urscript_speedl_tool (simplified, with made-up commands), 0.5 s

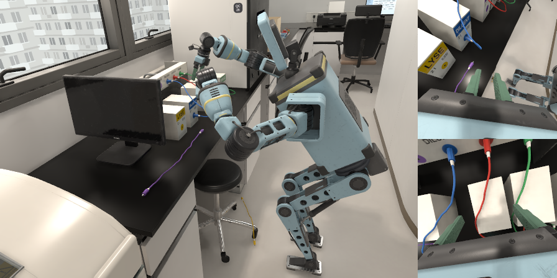R -94 451 1703, -33 94 10, 31 1 95, 110. L -16 469 1278, 5 75 66, 100 0 -7, 29. Base. Camera 1504, -3 45 89, 100 6 0

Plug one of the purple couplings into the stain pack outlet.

right: speedl(in_tool([0.033, 0.007, 0.061, 0.01, -0.07, -0.01]), a=5)
right: rq_move(0)
left: speedl(in_tool([-0.064, -0.091, 0.171, -0.28, -0.01, 0.30]), a=5)
left: rq_move(188)
set_base([0.000, 0.000, 0.000])
